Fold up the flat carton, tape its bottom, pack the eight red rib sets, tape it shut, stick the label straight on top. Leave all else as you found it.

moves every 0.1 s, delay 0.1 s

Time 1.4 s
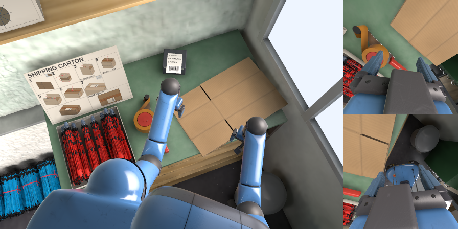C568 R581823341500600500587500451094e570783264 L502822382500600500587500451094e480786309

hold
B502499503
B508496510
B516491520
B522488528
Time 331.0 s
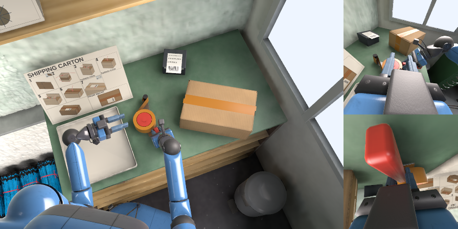C568 R484849366469576557411498454026e513817255 L454807365590518539540500408034e414820267

R500499500501500501500
hold
hold
hold
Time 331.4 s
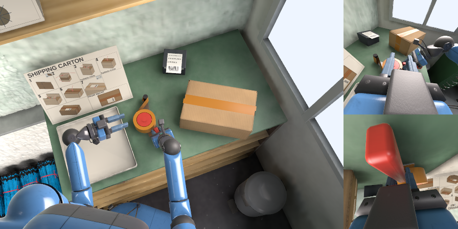C568 R484849366468576557411498454026e513817255 L453807365590518539540500408034e414820267

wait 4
R500500500500500500524
R500501500499500499500
R500503500497501499500
hold
R500501501499500499500
hold
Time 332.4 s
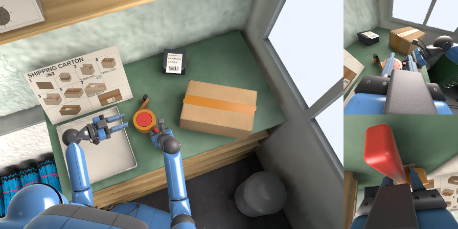C568 R484850366469578555411497455050e513816256 L453807365590518539540500408034e414820267

R500496500
R500484499
R500472500
R500464500
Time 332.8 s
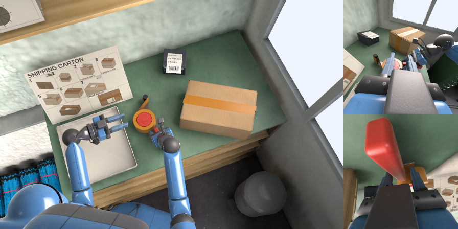C568 R484847366470578555411498454050e513816256 L453807365590518539540500408034e414820267

R501461501501499500500 L500500501500500501500
R505463503502495498500 L500501503501500503500
R511468506503491495500 L501502507502499505500
R518476510506484491500 L503505513503498509500
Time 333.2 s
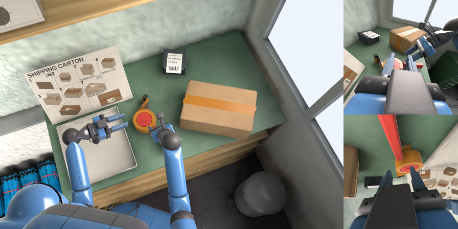C568 R485831367469577555413500452050e512815261 L453807365590520539540501408034e414820268

R521483512509478488500 L504507517503498512500
R520486513509476488500 L504507518504498513500
R518484513510475488500 L503507517504498514500
R516484512511475488500 L502507517504497513500
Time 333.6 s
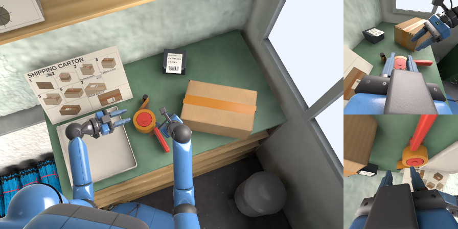C568 R493822372465576554433520429050e515812268 L455810372584532543541513410034e413820273

R514484511511476488500 L502507517504497512500
R513484511511476488500 L502506517504498513500
R513485511511476488500 L502506516503498513500
R514487510511476488500 L502506516503498513500
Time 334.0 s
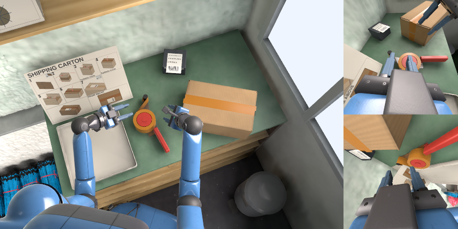C568 R500815377459574552469543415050e519808276 L456813380575545548540527412034e414819279

R515489509511476488500 L502506516504498512500
R517490508512476489500 L502505516504497512500
R518491507512476489500 L502505516504497513500
R520493506512476488500 L502504517504498513500
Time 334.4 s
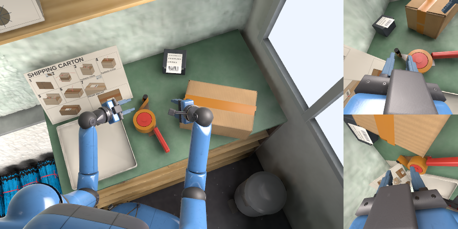C568 R507810381453574549510559420050e524803282 L457816388564556553537539416034e415818284

R522495506511476488500 L501505517504498513500
R524496505512476488500 L501505517504497513500
R526498504512476488500 L502505516504497513500
R527500503512476489500 L502504516504498513500
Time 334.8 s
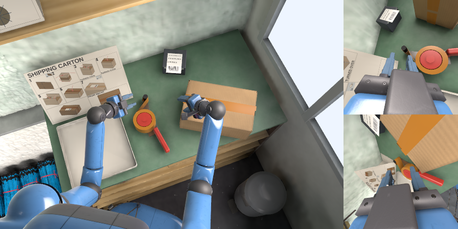C568 R517807384449574544548567443050e530798288 L458818395550563559531551420034e418817290

R528500501512476489500 L501504516504498513500
R529501501512476489500 L501504516504497512500
R530501500513476489500 L501504515503497512500
R530501499513476490500 L501503515503498513500
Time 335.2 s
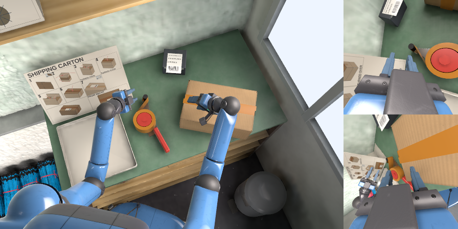C568 R529808385447576538574563478050e537793292 L459820403534568565522561424034e421815294

R529500500513476490500 L501503515504498513500
R527498500513476490500 L501502515504498513500
R524497499512478491500 L501502513503498512500
R513498499507487494500 L501501507
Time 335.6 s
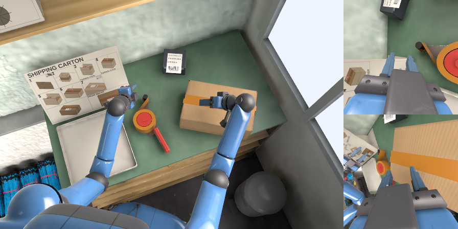C568 R541808384445576534583553515050e544787295 L459822409521569569513568428034e426813299

R503499500 L500500501501499502500
R499499500
hold
L500500500
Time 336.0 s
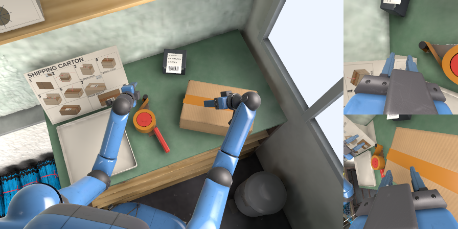C568 R546807384445577532583545533050e546785296 L460822412513569571508571430034e427812300

hold
hold
R500500499
hold
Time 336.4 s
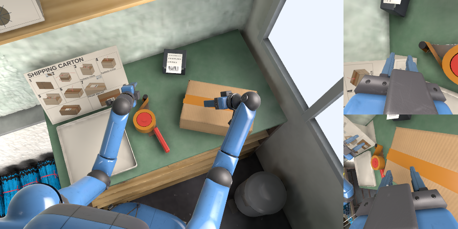C568 R546807384445577532583545533050e546785296 L460822412513569571508571430034e427812300

hold
hold
B502498499
B507492497
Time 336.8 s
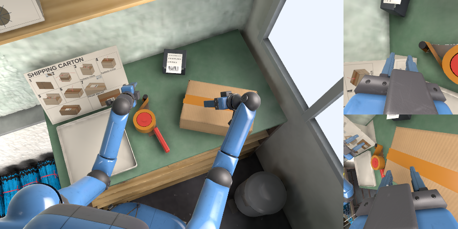C568 R546807384445577532583545533050e546785296 L460822412513569571508571430034e427812300

B514484495
B519477493
B524472491
B527469489
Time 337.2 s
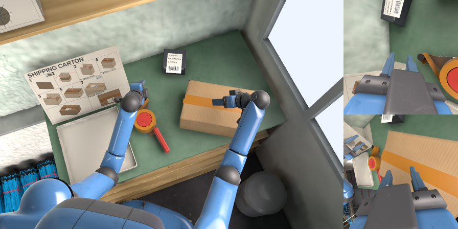C568 R555807386446578533584545532050e555785297 L469822414515569571508571430034e436812304

B528467489
B527468490
B524471491
B520476492
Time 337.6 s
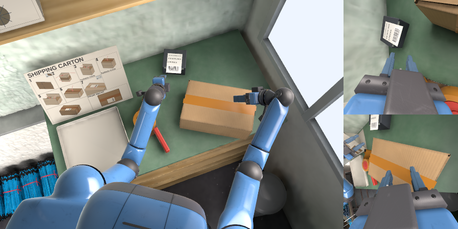C568 R581808390447577535585545529050e575785301 L497822422517569570505571430034e456812311

B515482494
B509490496
R497498499
hold
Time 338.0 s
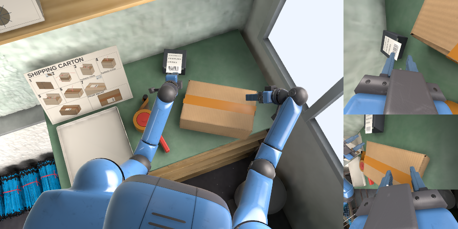C568 R593808391447577535585545527050e586785303 L509822425518569570503571429034e468812315

hold
hold
hold
R506502498501499500500 L499509514503499509500
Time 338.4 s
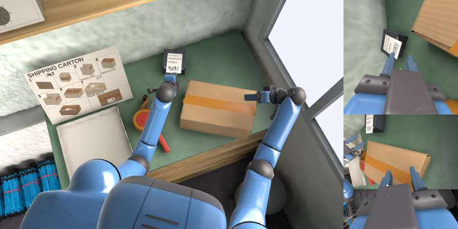C568 R591807391448578536585545527050e586785303 L507822424518569570504571430034e467812315

R507501496502498500500 L495516525505498515500
R504500498 L496510517504499511500
hold
R500499499 L499499500
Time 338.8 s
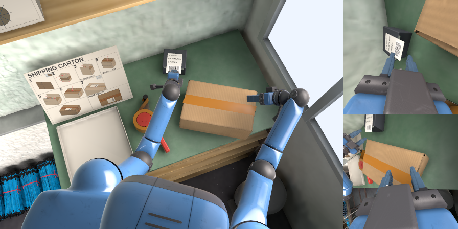C568 R594808390447577536585544530050e587785302 L506827431507567574493574433034e470810318

hold
hold
hold
L499505503509500499500
